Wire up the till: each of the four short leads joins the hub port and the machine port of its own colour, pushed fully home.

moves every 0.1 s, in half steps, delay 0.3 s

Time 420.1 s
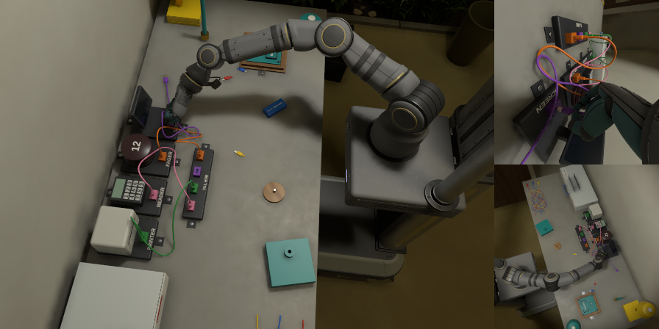C564 R451750407432573508488500401000t513533590i516544592m506538552e559693431

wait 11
R500500500494498504500
R498500500491496509500
R498500500489496513500
R498500500489496515500
hold
hold
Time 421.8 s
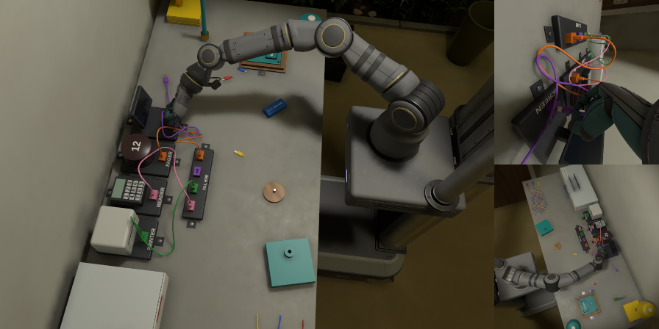C564 R451750407430572505489497401000t513533590i516544592m506538552e559694431

hold
hold
hold
hold
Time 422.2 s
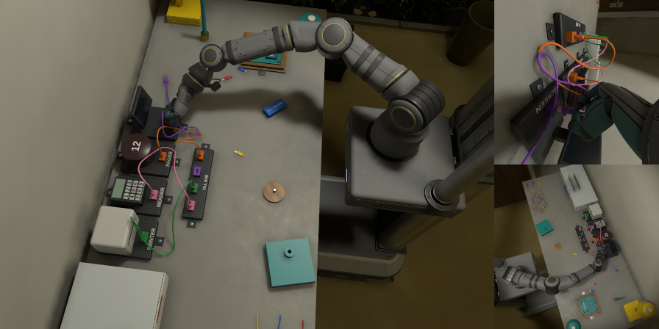C564 R451750407427568501491492401000t513533590i516544592m506538552e561697434

hold
hold
hold
hold
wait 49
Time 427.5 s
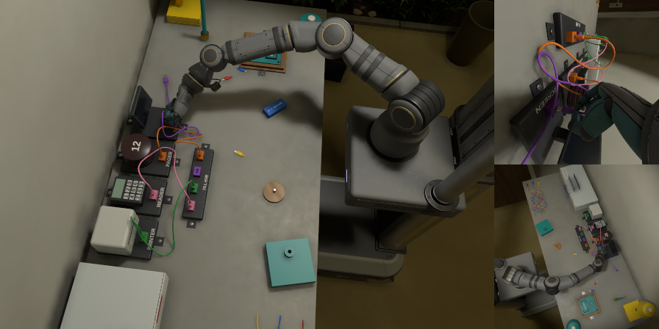C564 R451750407426568501491492401000t513533590i516544592m506538552e561697434

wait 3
R500500500
R500502500
R500504500
R502506498
hold
hold
R500502500t503509495i502490493
Rt504511494i503488492
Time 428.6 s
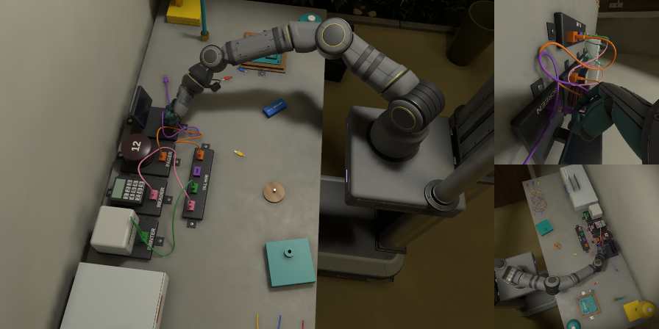C564 R451750407426568501491492401000t513534590i516545592m506538552e561697434

Rt504513493i503486491
Rt504514492i503485489
Rt504516490i504484487
Ri504483487
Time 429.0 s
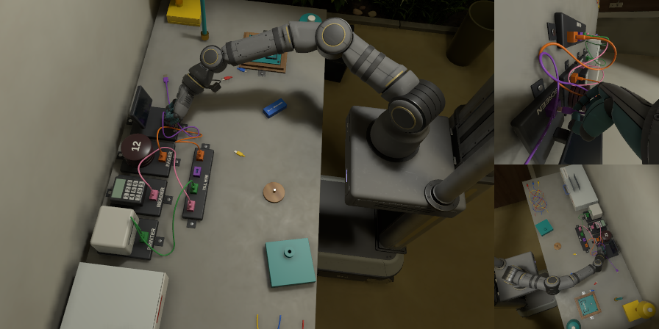C564 R451750407426568501491492401000t513534589i516544592m506538552e561697434

hold
Rt505516490
hold
hold
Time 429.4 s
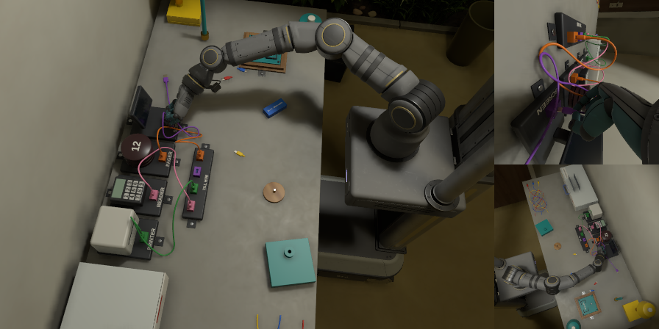C564 R451751407426568501491492401000t513534589i516544592m506538552e561697434

R500500502494500502500
R500500502488500503500
R502500504484500505500
R502502506480500506500
R503502508478500506500
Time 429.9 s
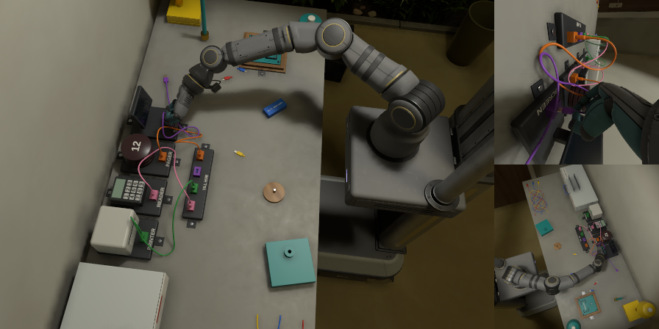C564 R451751407426568501491492401000t513534589i516544592m506538552e561698434

R503502508478500506500
R501502508478500506500
R501502508480500506500
R500502506486500505500
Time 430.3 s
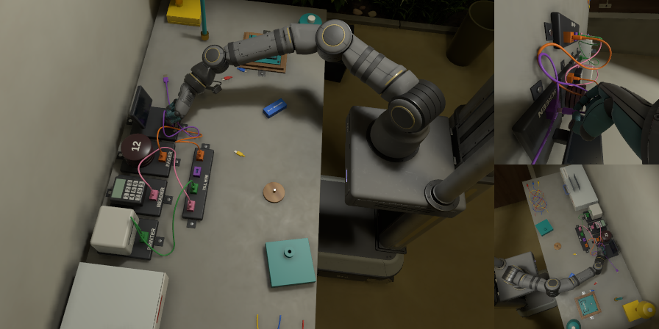C564 R451750407424565494492481402000t512534589i516544592m506538552e562702436

hold
hold
hold
hold
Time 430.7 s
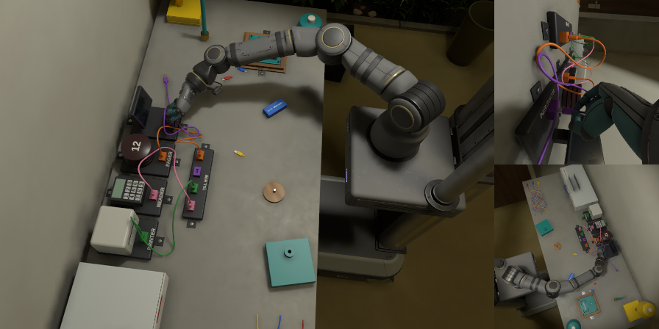C564 R451750408423562488492471404000t512534589i516544592m506538552e563706438

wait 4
R500504500498500498500
hold
R500504500496500496500
R500504500496500496500
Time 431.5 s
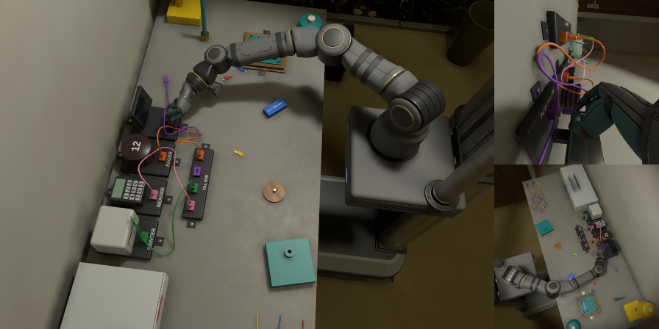C564 R451750408422562487492471405000t512534589i516544592m506538552e563707438

R500504500496500496500
hold
hold
hold
